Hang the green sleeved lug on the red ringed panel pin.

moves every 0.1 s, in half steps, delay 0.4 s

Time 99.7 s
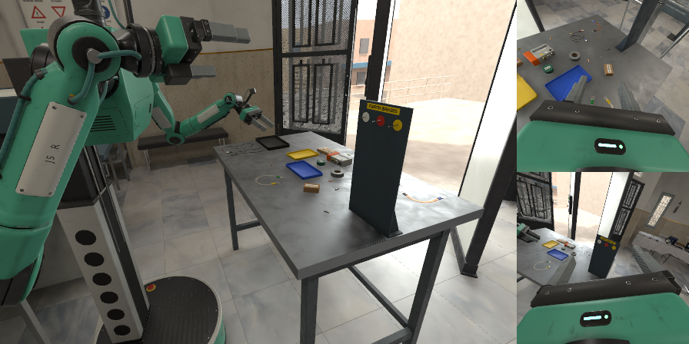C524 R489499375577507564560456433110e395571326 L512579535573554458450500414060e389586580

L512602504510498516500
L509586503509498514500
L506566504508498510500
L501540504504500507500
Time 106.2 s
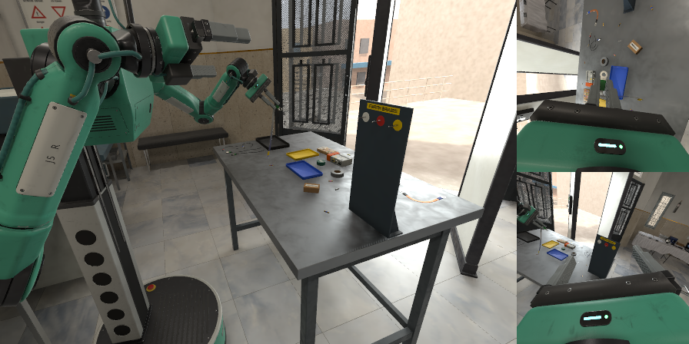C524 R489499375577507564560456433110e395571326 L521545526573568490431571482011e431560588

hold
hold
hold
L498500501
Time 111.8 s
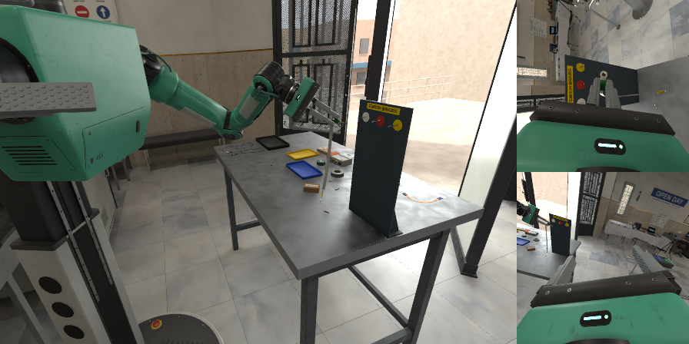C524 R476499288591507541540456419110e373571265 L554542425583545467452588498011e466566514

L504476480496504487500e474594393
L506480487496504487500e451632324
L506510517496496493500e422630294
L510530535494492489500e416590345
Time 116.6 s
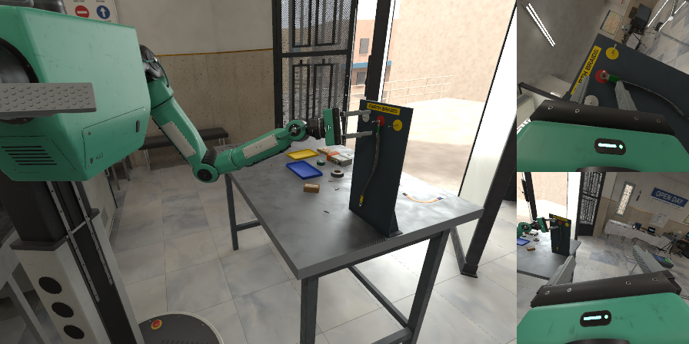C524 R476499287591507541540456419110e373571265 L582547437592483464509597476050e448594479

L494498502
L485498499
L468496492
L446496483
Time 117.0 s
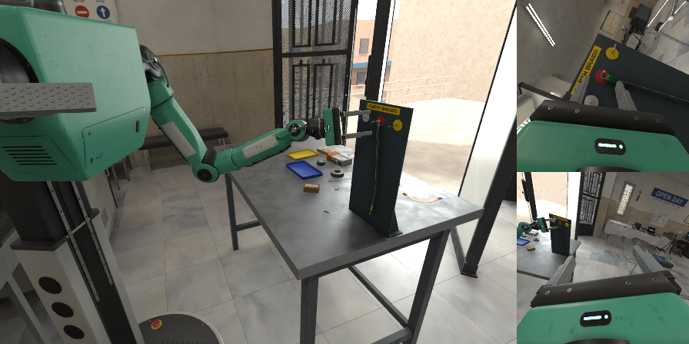C524 R476499287591507541540456419110e373571265 L582547437592483464509597476050e448594479

L423496473e438530449
L410498471e426532436
L410498471e422528431
L424498475e432520443
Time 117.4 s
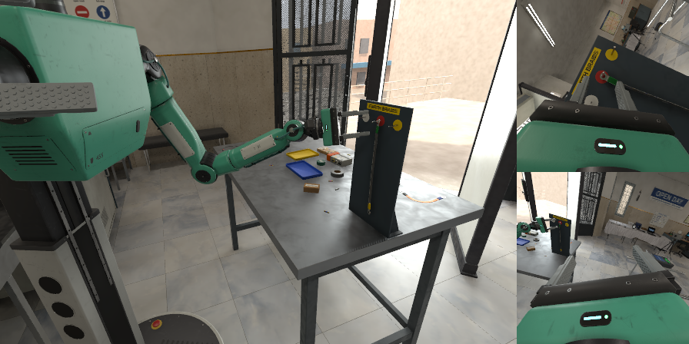C524 R476499287591507541540456419110e373571265 L578547436592483464509597476050e443596475

L443496481e450510458
L463498489e466506469
L482498496e483502482
L494500500e496502495
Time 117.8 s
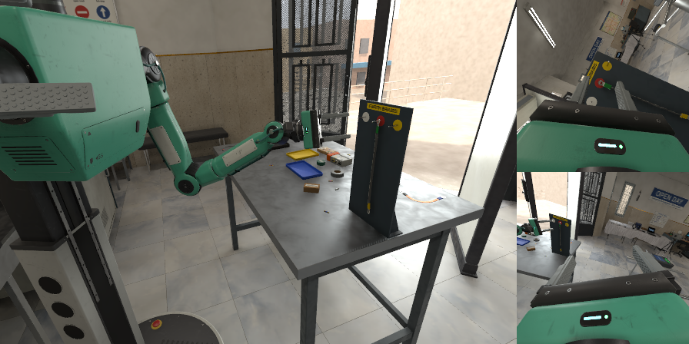C524 R476499287591507541540456419110e373571265 L560547429592483464508597476050e428602462

hold
hold
hold
hold
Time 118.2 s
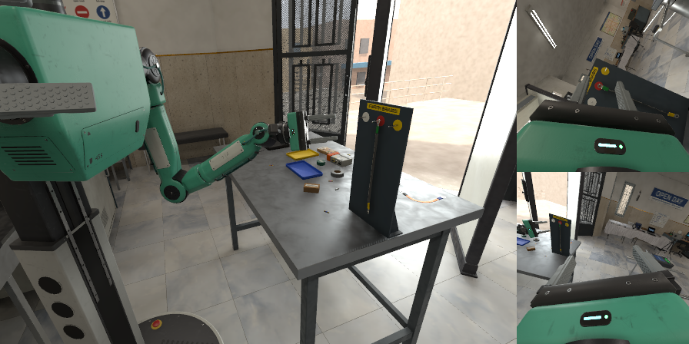C524 R476499287591507541540456419110e373571265 L554547427592483464509597476050e423603458

hold
hold
hold
hold
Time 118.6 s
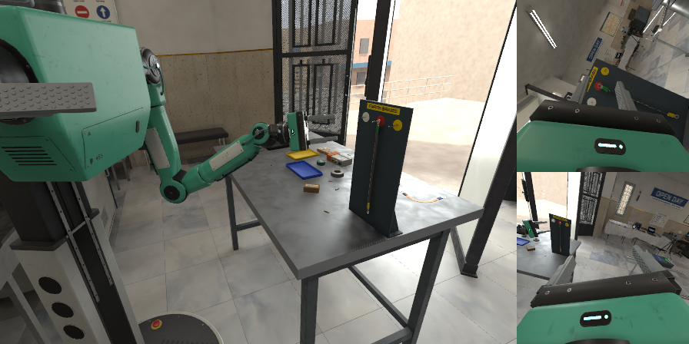C524 R476499287591507541540456419110e373571265 L554547427592483464509597476050e423603458

hold
hold
hold
hold
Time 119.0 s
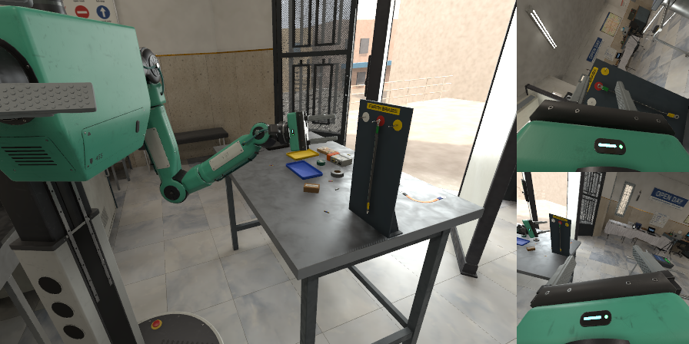C524 R476499287591507541540456419110e373571265 L554547427592483464509597476050e423603458

hold
hold
hold
hold
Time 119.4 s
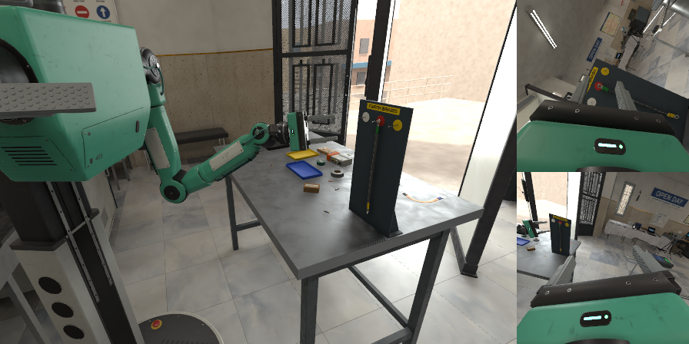C524 R476499287591507541540456419110e373571265 L554547427592483464509597476050e423603458

hold
hold
hold
hold
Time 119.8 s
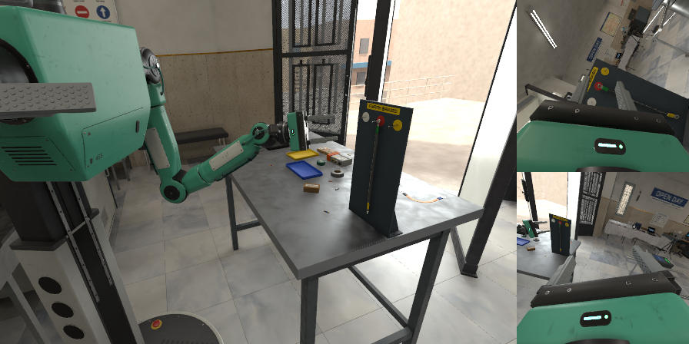C524 R476499287591507541540456419110e373571265 L554547427592483464509597476050e423603458

done
